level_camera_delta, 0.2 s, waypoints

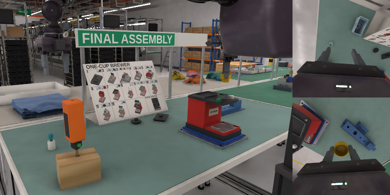R 374 150 1114, 0 100 0, 17 0 98, 47. L -331 110 882, 0 100 0, 66 0 75, 69. Base. Camera 374, 0 23 97, 100 -1 0

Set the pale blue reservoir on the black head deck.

R500500500500501500496 L500500500500500500500 B505533444
